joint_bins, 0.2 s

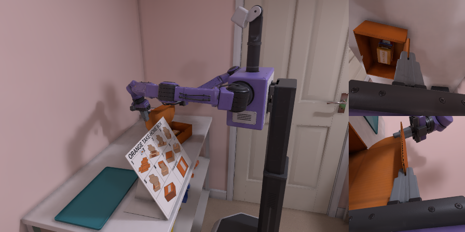R joints 88 59 66 95 41 -45 -22, 576 -127 233, 36 93 -3, 11 -1 99, 2. L joints 97 24 74 57 -32 -95 -35, 626 132 196, -9 -28 -96, 100 -5 -8, 2. Torso joints 837. Base. Camera -133 1180 671, 45 -83 -34, -89 -46 -4

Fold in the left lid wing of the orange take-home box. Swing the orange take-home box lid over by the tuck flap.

114 127 139 123 133 120 94 0 128 128 128 128 128 128 128 0 128 128 128 128
